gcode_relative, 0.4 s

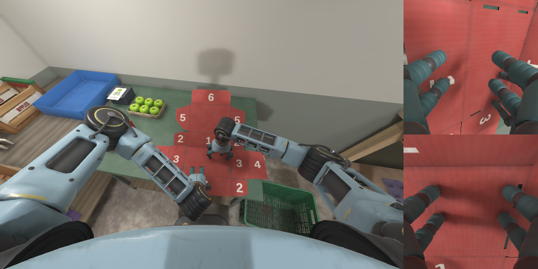R 434 -89 17, 0 0 -100, -7 -100 0, 67, tips 19 -41 131, 19 42 131, -19 42 131, -19 -41 131. L 305 18 54, 55 2 -83, 83 2 55, 48, tips 19 30 131, 19 -34 132, -19 -34 132, -19 30 131. Base. Head 0 55. Camera 124 -1 640, 57 0 -82, 0 -100 0

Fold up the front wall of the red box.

T1 G91 G1 X0.1 Y0.3 Z0.0 A0.0 B0.0 C0.0 S65.9
T2 G91 G1 X-29.4 Y10.2 Z-5.7 A-0.3 B7.1 C-4.0 S49.6
T2 M100 (thumb) 0.0 1.7 0.0
T2 M100 (index) 0.0 -1.3 -0.2
T2 M100 (ring) 0.0 1.6 0.0
